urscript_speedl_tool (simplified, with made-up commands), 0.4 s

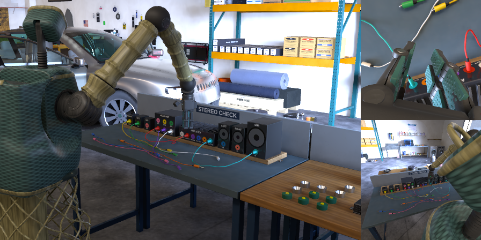R 45 556 2330, 1 100 -1, -17 1 99, 30. Camera 711, 0 22 98, 100 -1 0

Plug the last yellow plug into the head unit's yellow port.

speedl(in_tool([0.123, 0.043, 0.036, -0.01, 0.01, 0.74]), a=5)
rq_move(187)
